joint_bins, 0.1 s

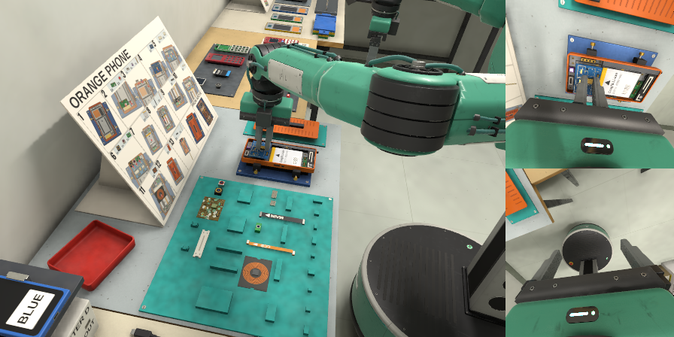R joints 91 36 -79 124 97 -99 88, 439 -105 959, 0 0 -100, 0 -100 0, 110. L joints 103 43 -114 95 99 -75 -33, 625 257 855, 0 0 -100, -99 -16 0, 10. Torso joints 537. Base. Camera 423 982 1406, 23 -73 -64, -94 -34 6

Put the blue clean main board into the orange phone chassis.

128 128 128 128 128 128 128 255 127 128 128 128 127 129 129 0 128 128 128 128
